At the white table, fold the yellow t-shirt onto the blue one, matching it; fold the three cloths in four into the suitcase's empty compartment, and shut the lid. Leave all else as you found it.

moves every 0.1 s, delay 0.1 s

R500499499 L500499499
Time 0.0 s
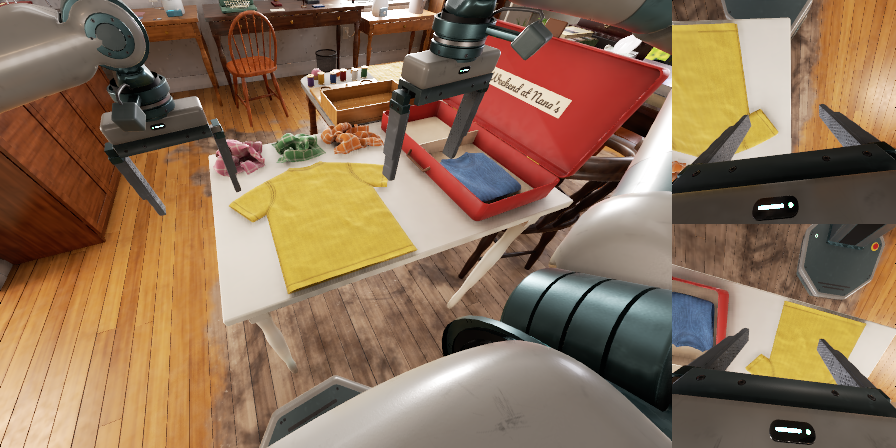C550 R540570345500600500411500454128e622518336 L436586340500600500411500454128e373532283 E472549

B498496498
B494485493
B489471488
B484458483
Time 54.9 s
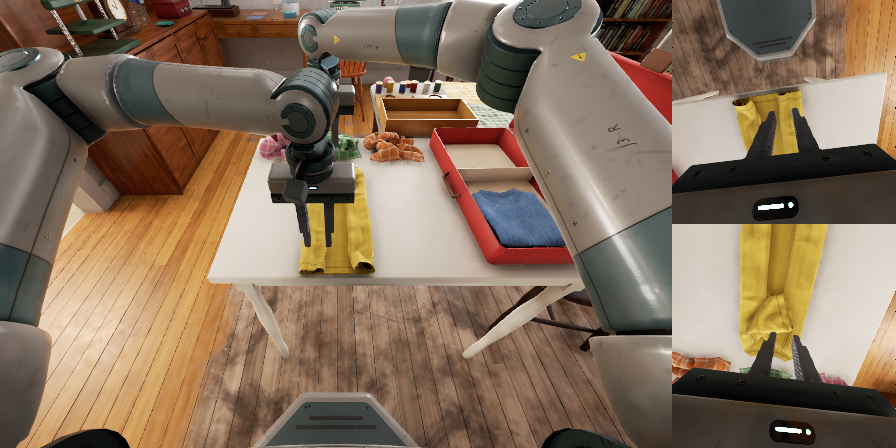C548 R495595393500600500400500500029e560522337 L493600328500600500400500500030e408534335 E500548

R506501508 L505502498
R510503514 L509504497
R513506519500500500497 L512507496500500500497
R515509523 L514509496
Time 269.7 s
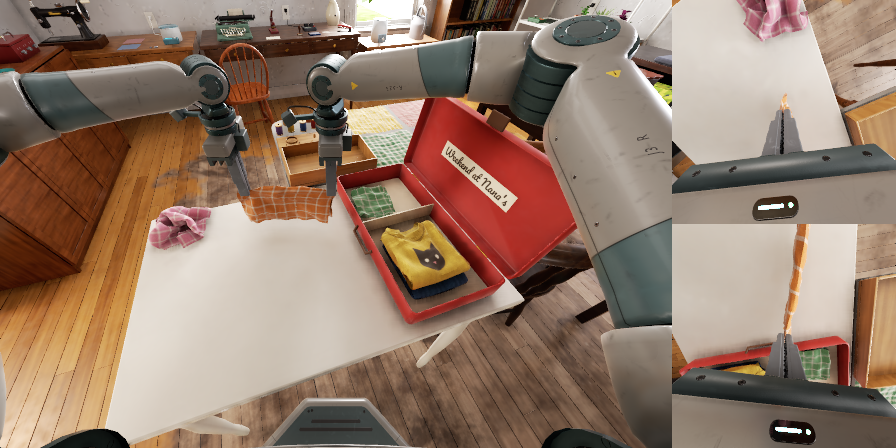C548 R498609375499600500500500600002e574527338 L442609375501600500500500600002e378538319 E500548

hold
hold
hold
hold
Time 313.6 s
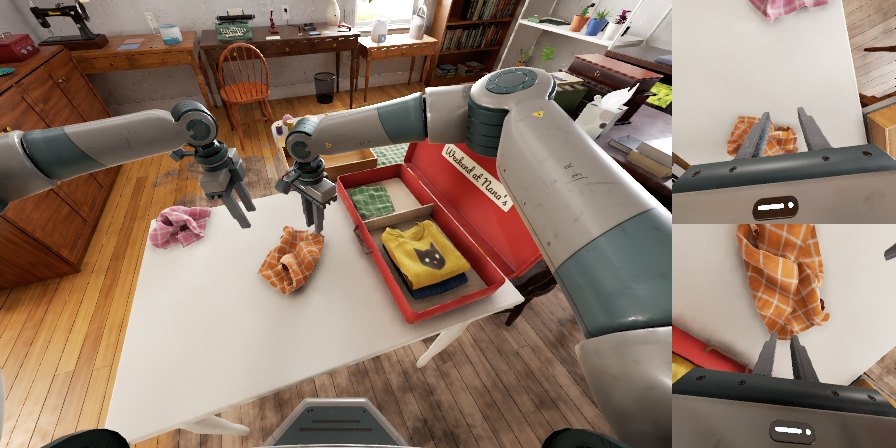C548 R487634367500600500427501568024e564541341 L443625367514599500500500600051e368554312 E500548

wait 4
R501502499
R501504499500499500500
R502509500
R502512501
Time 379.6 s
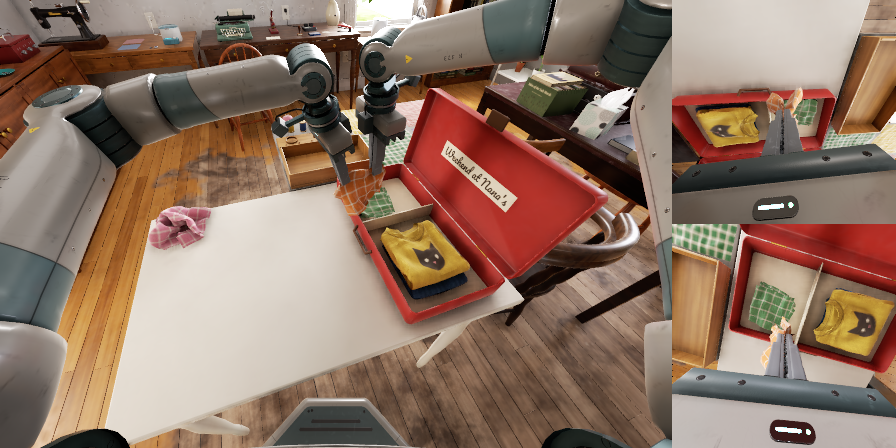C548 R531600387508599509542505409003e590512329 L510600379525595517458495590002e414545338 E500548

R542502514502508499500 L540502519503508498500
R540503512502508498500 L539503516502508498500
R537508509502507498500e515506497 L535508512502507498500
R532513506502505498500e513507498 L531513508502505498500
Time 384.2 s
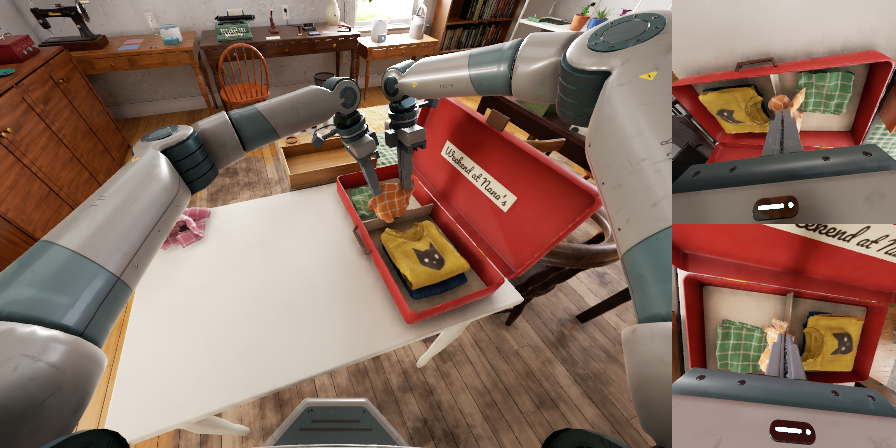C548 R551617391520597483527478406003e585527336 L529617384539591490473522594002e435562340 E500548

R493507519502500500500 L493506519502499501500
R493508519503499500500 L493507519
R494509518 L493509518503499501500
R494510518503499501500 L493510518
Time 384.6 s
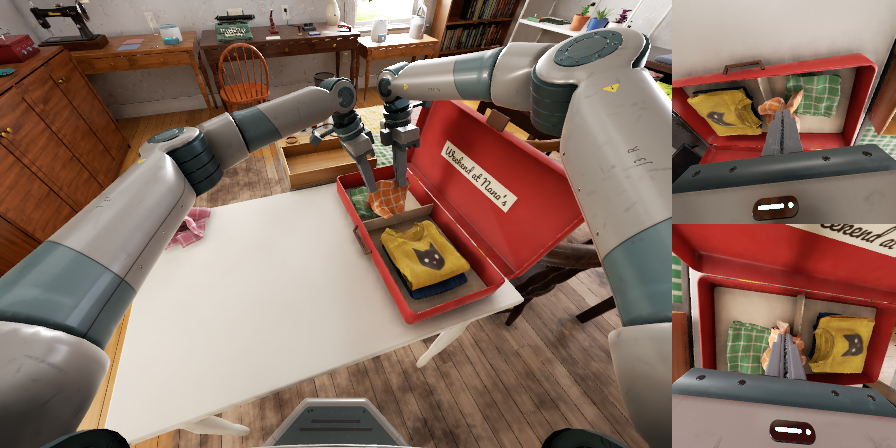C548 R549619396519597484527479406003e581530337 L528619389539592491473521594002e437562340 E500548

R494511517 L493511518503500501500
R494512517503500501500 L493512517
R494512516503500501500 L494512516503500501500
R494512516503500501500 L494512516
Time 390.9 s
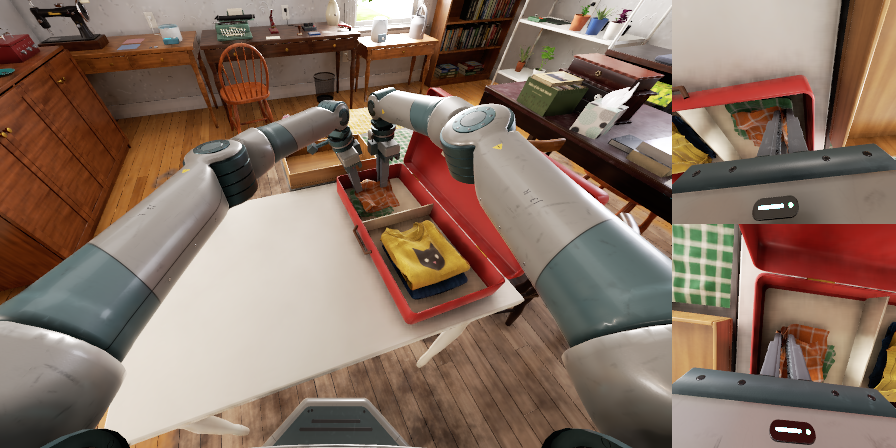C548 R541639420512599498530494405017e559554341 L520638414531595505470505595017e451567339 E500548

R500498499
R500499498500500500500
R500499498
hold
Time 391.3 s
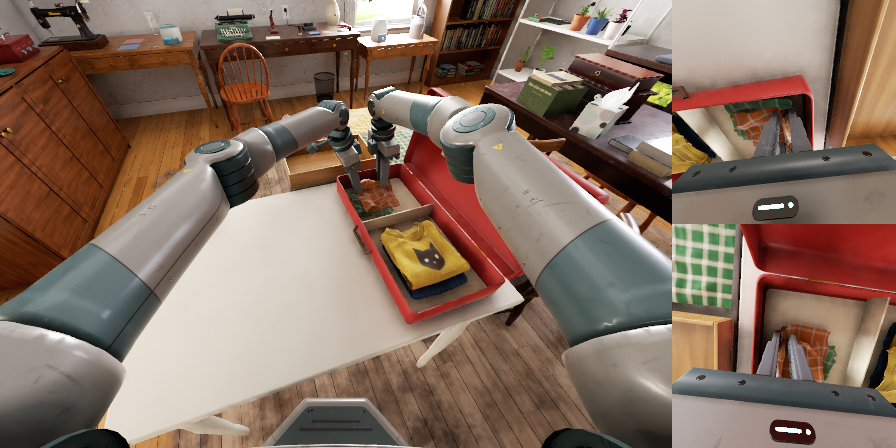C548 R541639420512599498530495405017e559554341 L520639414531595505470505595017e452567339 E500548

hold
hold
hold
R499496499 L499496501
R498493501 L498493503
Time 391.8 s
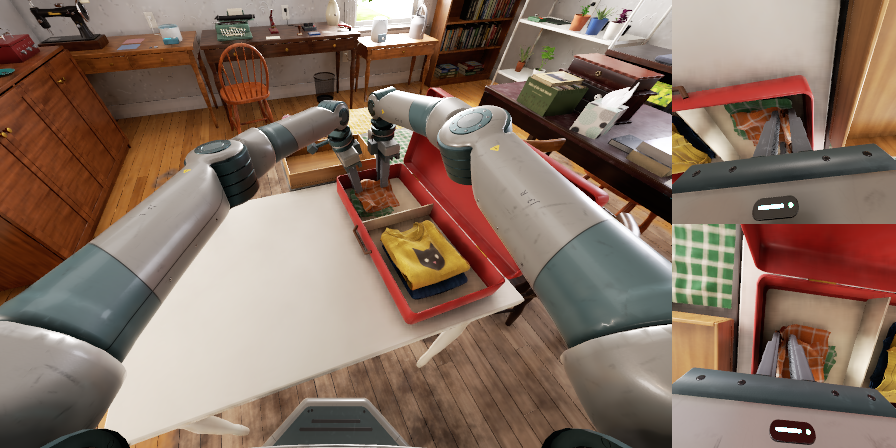C548 R541639420512599498530495405017e558555341 L520639414531595505470505595017e452567339 E500548

R498489501 L498488503
R498484499501500500500 L498484501501500500500
R500478498 L498479499
R500473497502500501503 L498474498502500500500
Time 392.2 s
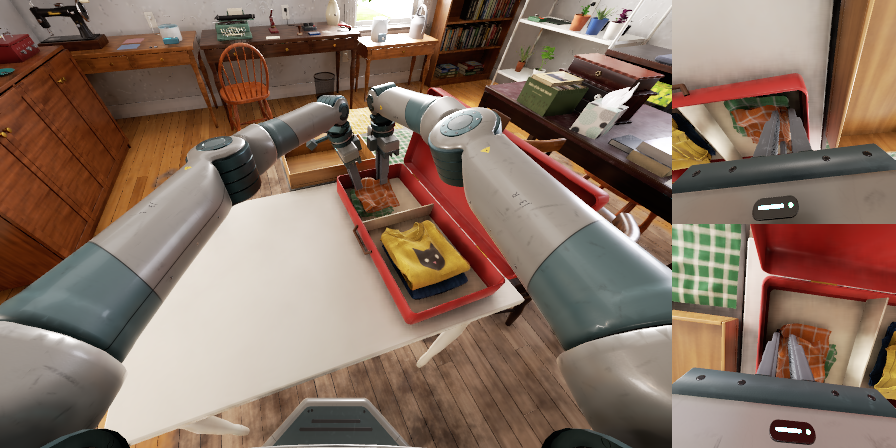C548 R541635422512599498530495405017e555555341 L520635415531595505470505595017e453565339 E500548

R501472495502500501500 L499472497502500500500
R500472494502500500500 L499472496502499500503
R500473491502500500500 L498473493
R500473489 L498473490502500500500
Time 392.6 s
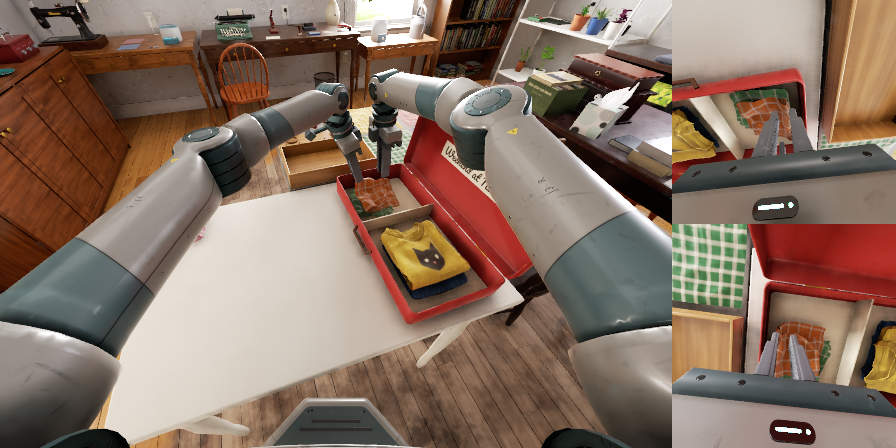C548 R541627421511599500530497405020e561547341 L519627415531595507470503595020e449562340 E500548

R500473486502500500500 L497473487502500500500
R499474484502499500503 L496475484
R499477483 L496477483501500500500e480488500
R499479484e512478495 L497479483501500499500
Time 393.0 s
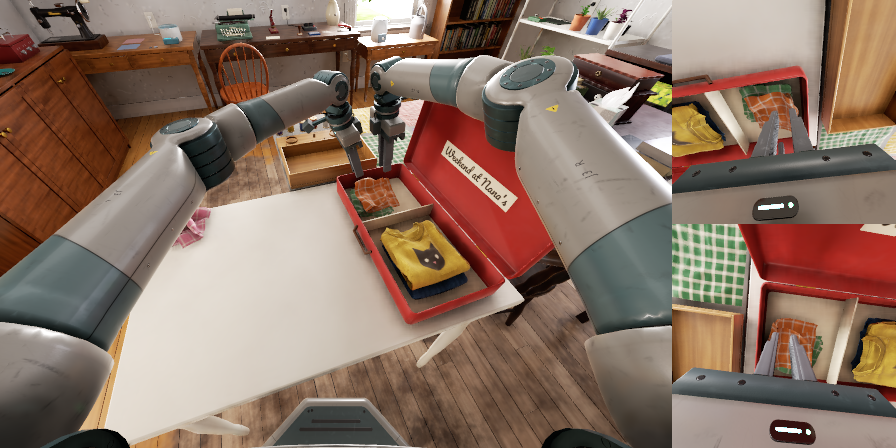C548 R541618417511599503531499405023e571536339 L519619411531595509469501595020e440557341 E500548

R499484486501500500500e508485498 L497483486
R500487488e505489499 L498488488
L498492492
L499496495500500500500
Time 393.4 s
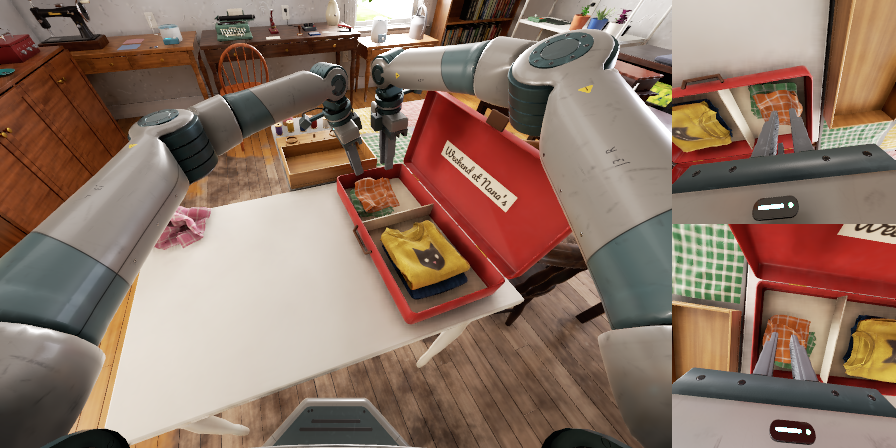C548 R540615414512599504531500405023e574531338 L518615407531595510469500595020e436555341 E500548

hold
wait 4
R499499499
R499499501
hold
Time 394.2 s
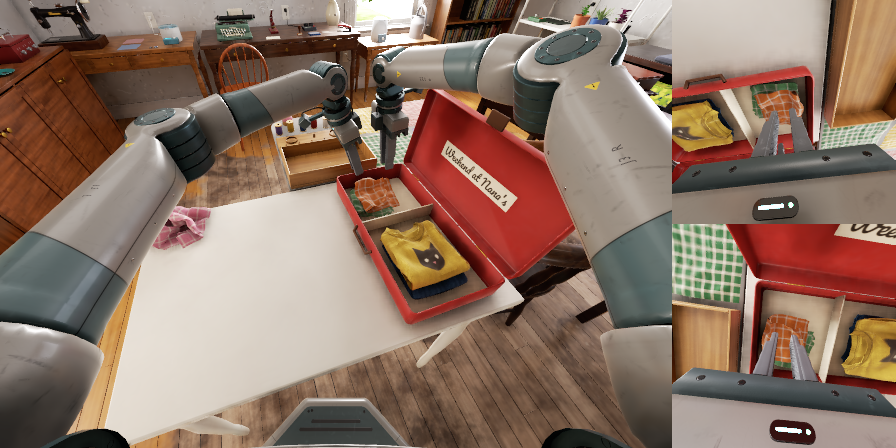C548 R540614413511599504531500405023e575530338 L518614407531595510469500595020e435554341 E500548

hold
hold
hold
R499496496 L495495495500500501503
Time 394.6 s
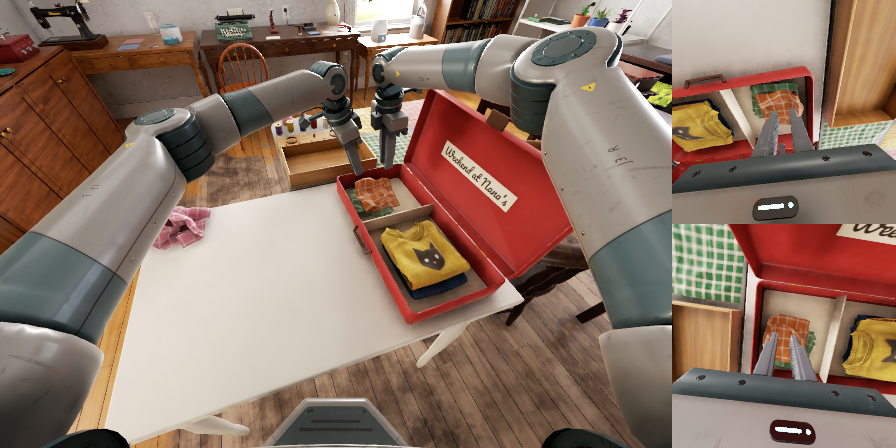C548 R540614414511599504531500405023e574530338 L518614407531595510469500595020e435554341 E500548

R497494493500499500500 L489491491500499502500
R495490490500498500500 L479485486499498503500
R492487486499497500500 L471481480498497504500
R489484482499497501500 L463478476497497505500
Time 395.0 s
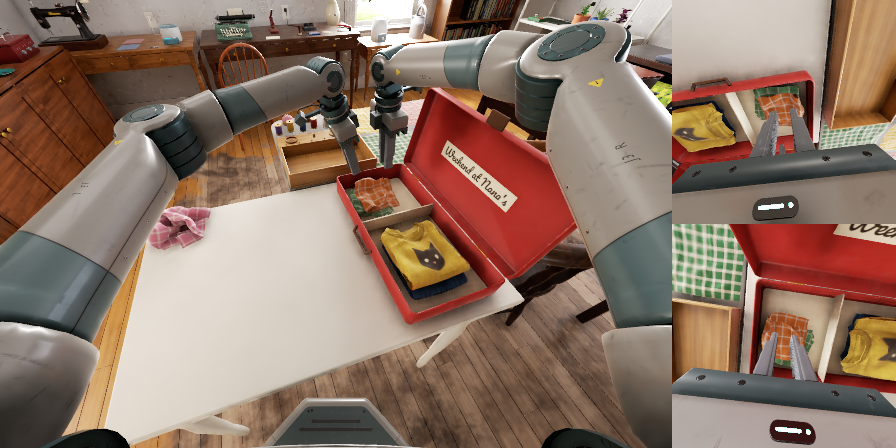C548 R539612412511599504532500405023e575529337 L514611404529595510468500595023e432553341 E500548

R487483479499496501500 L457477473497496506503
R485484478499494501500 L453481472496496507500
R483486477499492501503 L451486472496496507500
R481489477498487501500 L449492472496496506500e461490490
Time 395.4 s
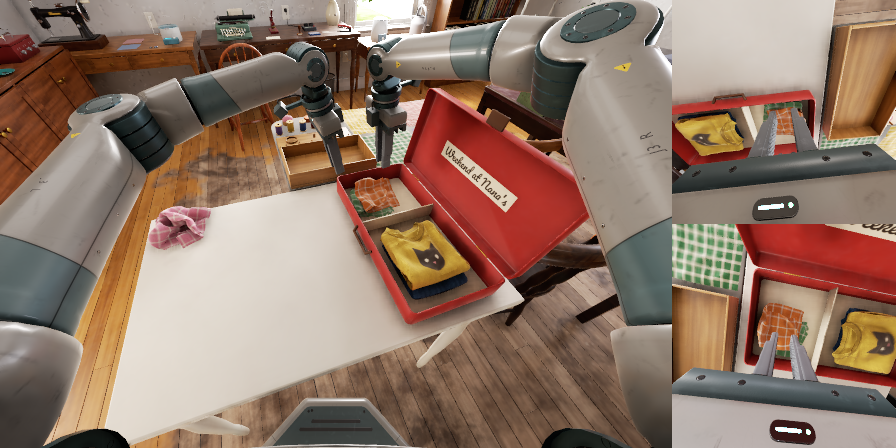C548 R535607406510599504538499407026e578523336 L499605395521597508464501593026e417548338 E500548

R479490476498483502500 L447496473497495505500
R477492475498480502500 L446498473497495505500
R476492475498478502500 L445500474497495505500
R474493475497477502500 L445499475497495505500
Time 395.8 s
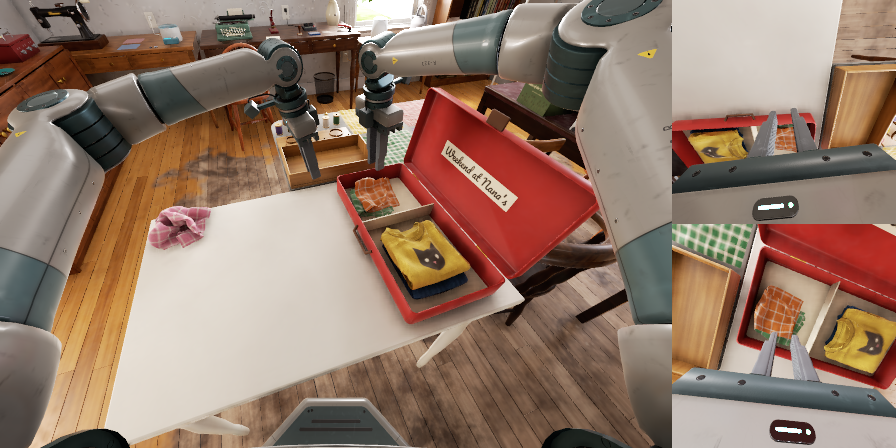C548 R528605398508600503555499417026e580519335 L482604387516599506458501591026e403545334 E500548

R474494475497477502500 L445499476497495505500
R474495476497477502500 L446499477497495505500
R475495476498478502500 L448499478497495505500e466497482
R477496477498478502500 L451499480497496505500e469495482
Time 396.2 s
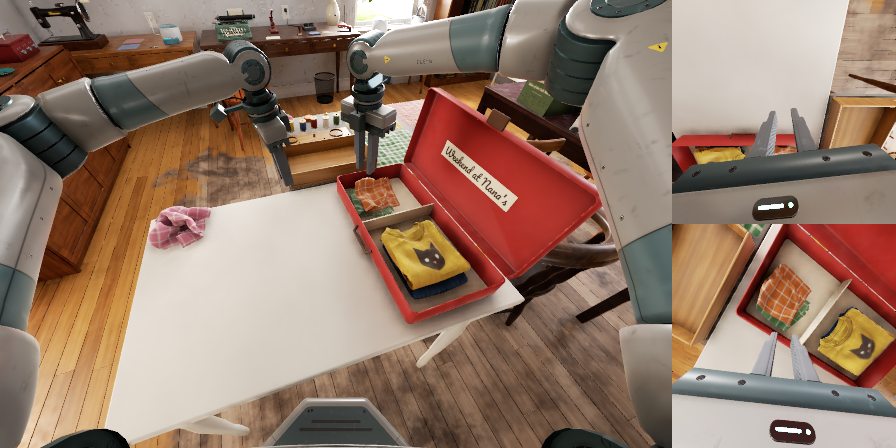C548 R520603391505600502574498433026e579518334 L465604381511599504453501589026e390545328 E500548

R480498478498478502500 L454499481498496504500
R482499480498477502500 L457500483498496504500
R483500481498477501500 L458501485
R484499482499477501500 L459502486499497502500
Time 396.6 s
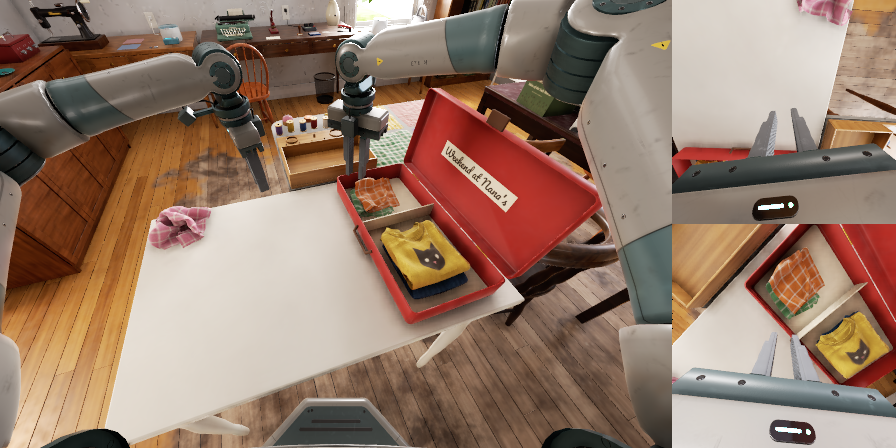C548 R514603386503600502587498451026e579518334 L453604376507600503450501587026e382544323 E500548

R485499482499477501500 L460502486499497502500
R486499482499477501500 L461503487
R487500482499477501500 L463504487499498502500
R488500483499478501500 L464505488499498502500
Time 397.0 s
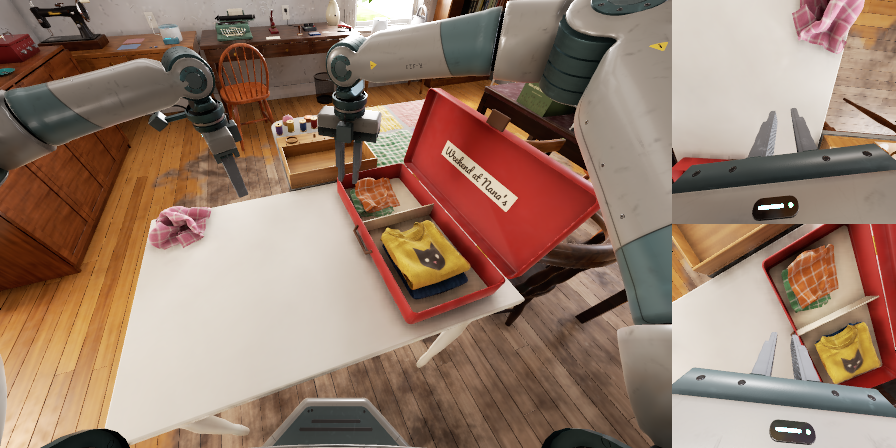C548 R508603380502600501597498477026e578519335 L438605372505600502447501585026e371545315 E500548

R488500483499478501500e495501501 L465506489499497502500
R489500484500478501500 L466506489499497502500
R489500484500477501503 L468506489499497502500e483502483
R490500485500477501500 L470507490e485500484
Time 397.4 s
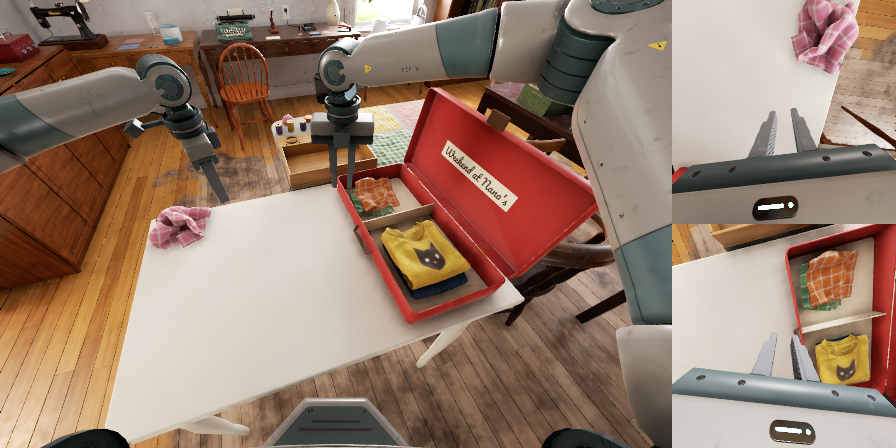C548 R505603375501600501600499498026e578519335 L429607369503600501445501584026e366547310 E500548

R490501485499477500500 L471507491499498502500e487501486
R491501486499477500500 L473507491499498502500
R491501486499477501500 L474507492500497502500
R492501486499477501500 L476507492500497502500
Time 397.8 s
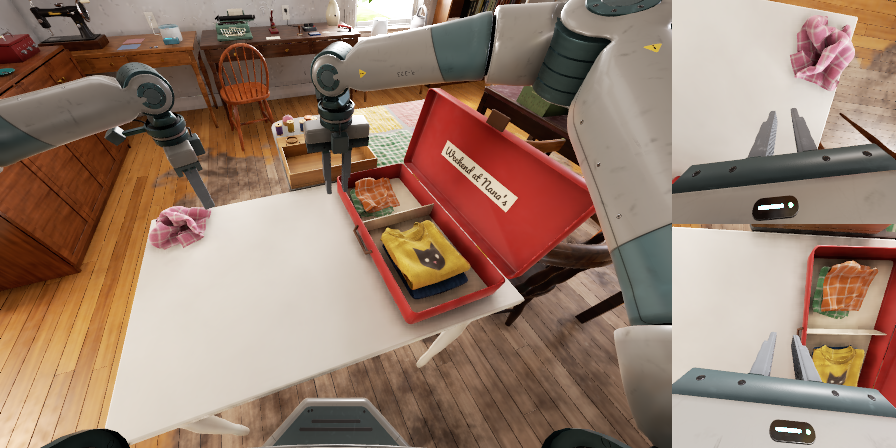C548 R501604371501600500596499527029e577520335 L418610366501600500443501582026e360547303 E500548

R492501486499478501500 L478507493
R492501487500478500500 L479507493500498501500
R492501488500477500500 L480508493
R492501488500477500500 L480508493500498500500
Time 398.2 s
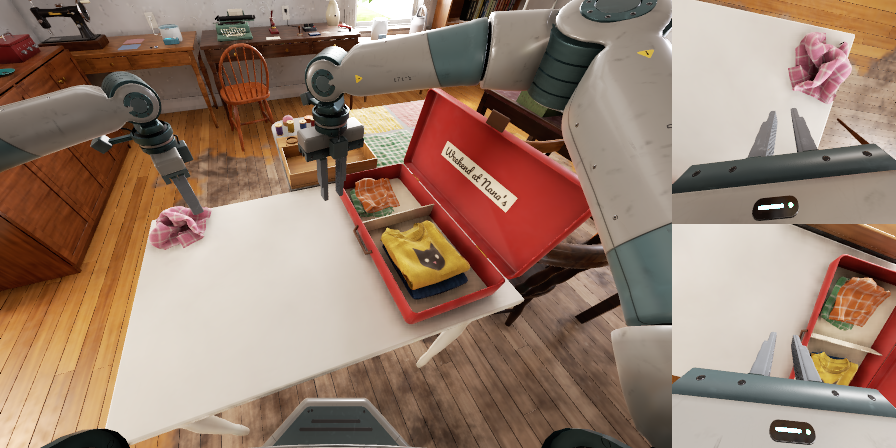C548 R499604367500600500589500546029e577521336 L412613364500600500441500581026e357549300 E500548

R493501488500477500500 L481508493
R493501488500478500500 L482508494500498500500
R494502488500477500500 L483509494
R494502489500477501500 L483509495500498500500
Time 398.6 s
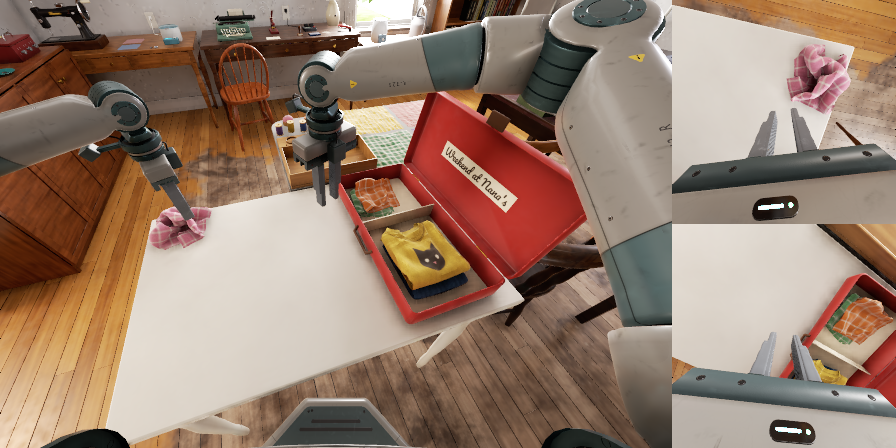C548 R496605364500600500574500567029e575522336 L406616363500600500439500580026e354550296 E500548

R495503489500477501500 L484510495
R495503490500478500500 L485510495500498501500
R495503490500478500500 L487510495
R495503490500477500500 L488510496500498500500
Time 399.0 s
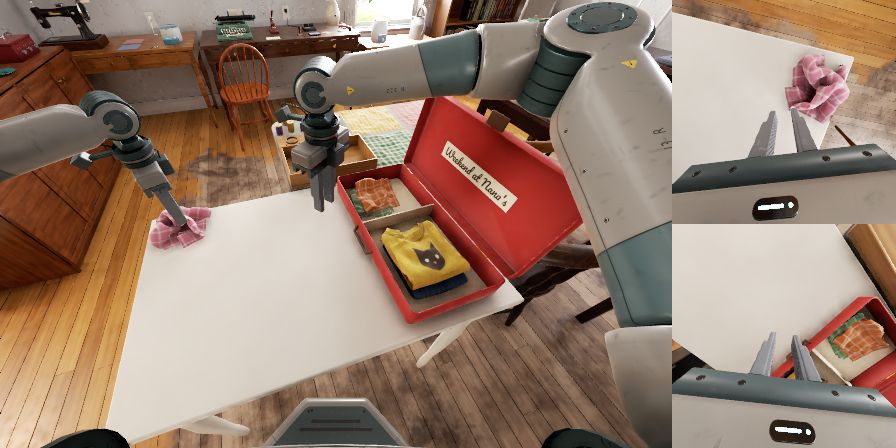C548 R494606361500600500553500585029e575524337 L400620361500600500438500578026e351552291 E500548

R495503490500477500500 L488511496
R496502491500479500500 L490510497500498500500
R497502492500481500500 L492509497
R498502493500485500500 L495507498
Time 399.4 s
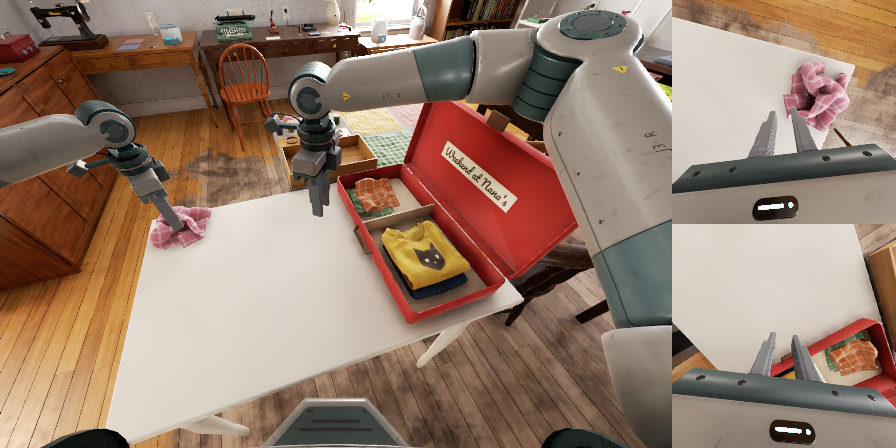C548 R493607358500600500534500594029e574525338 L397623361500600500437500577026e350553289 E500548

R499501495500489500500 L497505498
R499500496500493500500 L499503499
hold
hold
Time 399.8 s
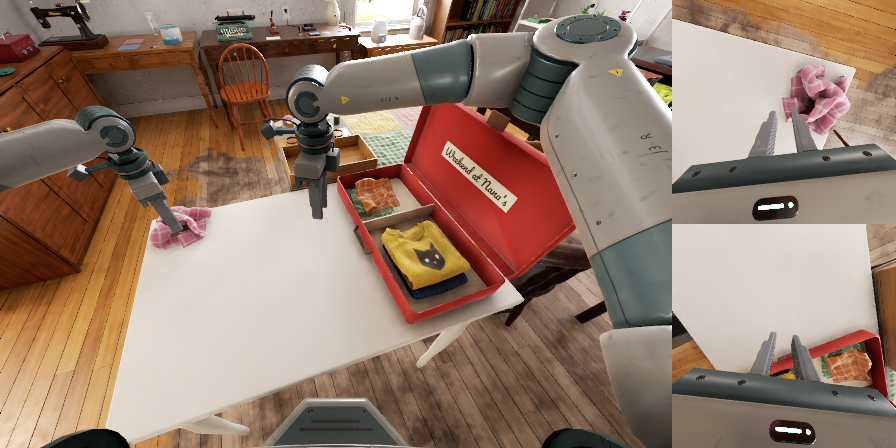C548 R492608357500600500522500598029e574526338 L395625360500600500436500577026e349554289 E500548

R501499499
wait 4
R502500500 L502499500
hold
hold
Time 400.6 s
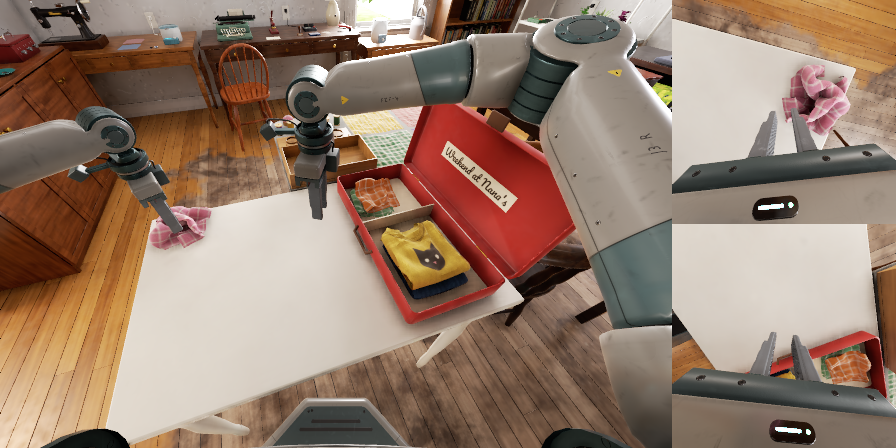C548 R492608357500600500521500598029e574527338 L396625361500600500436500577026e350554289 E500548

R502499499
hold
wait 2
L501498499500502500500
L501498499500504500500
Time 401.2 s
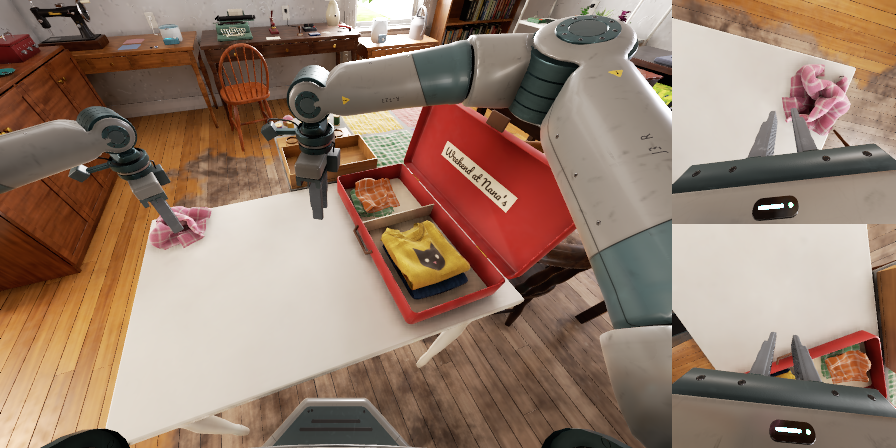C548 R492608357500600500521500598029e574527338 L396625361500600500436500577026e350554289 E500548

L501499499500508500500
L501500500500511500500e501498502
L500501500500515500500
L500501500500517500500
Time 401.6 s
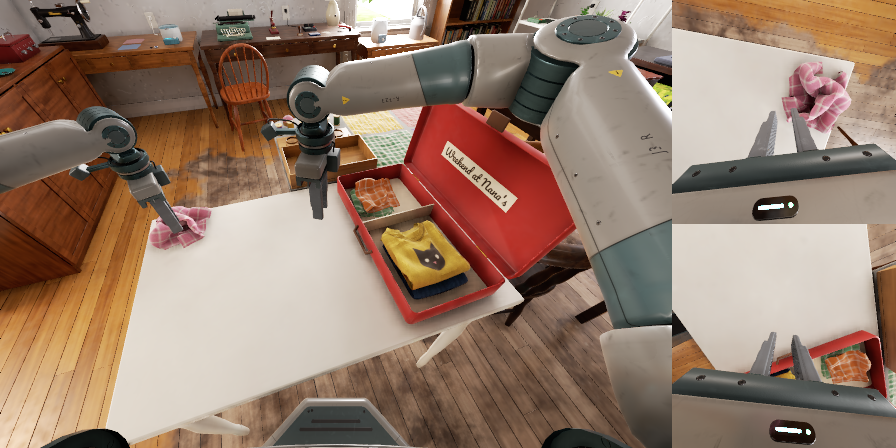C548 R492608357500600500521500598029e574527338 L396625361500600500443500582026e350554289 E500548

L500503500500519500500
L500504500501520500500
L500505500501520500500
L499506500501520500500
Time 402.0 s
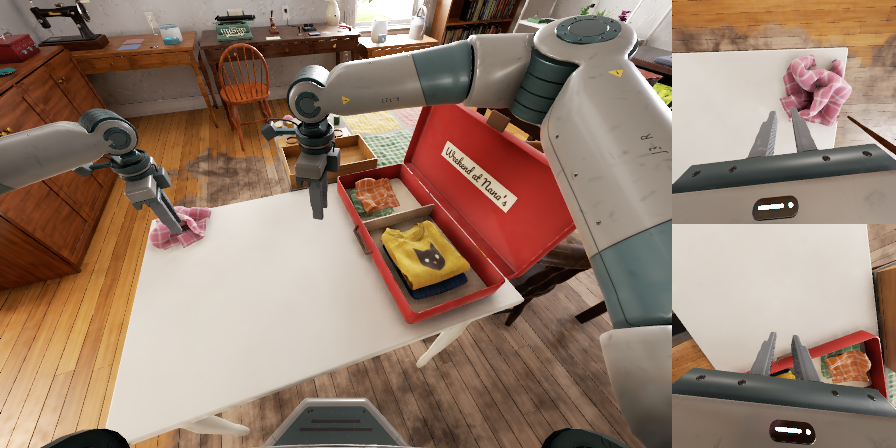C548 R492608357500600500521500598029e574527338 L395627361501600500464500593026e350554289 E500548

L500507500500520501500
L500508500500520501500
L500509500500520500500
L500510500500519500500
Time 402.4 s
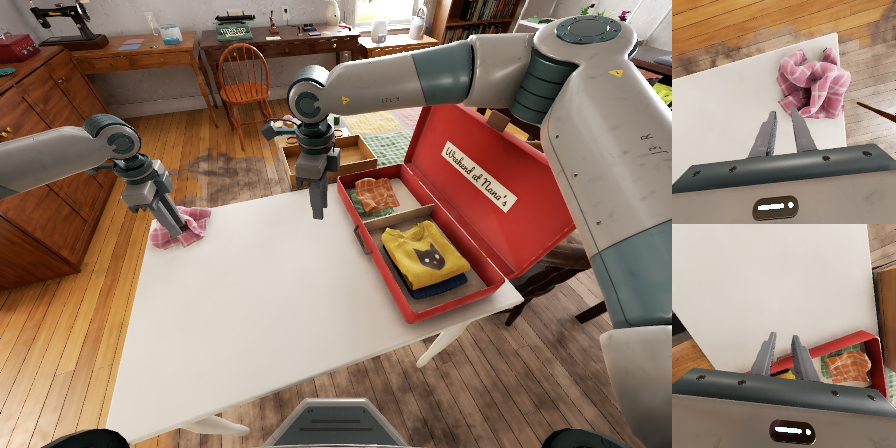C548 R492608357500600500521500598029e574527338 L395630361500600500485500599026e350555289 E500548

L500510500500519500500
L500511500500519500500
L500512501500520500500e502503503
L500513501501519500500e502503503
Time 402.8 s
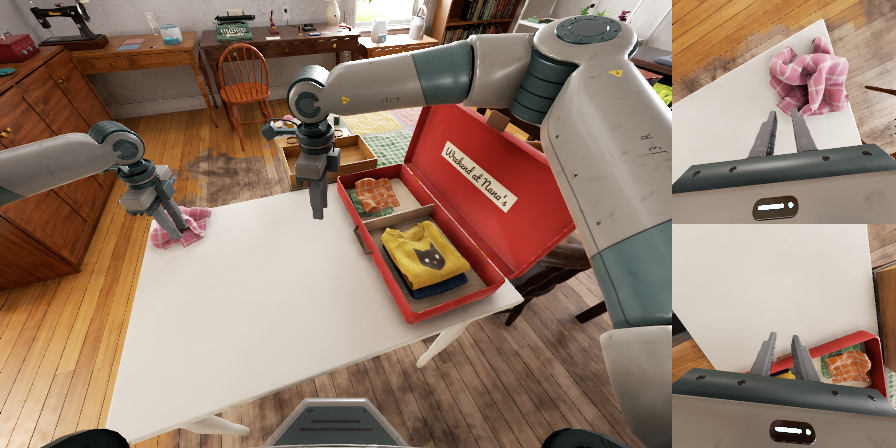C548 R492608357500600500521500598029e574527338 L395633362500600500503500600026e350557290 E500548

L501515501501515500500e502504503
L501518500500511500500
L501521500
L500522501
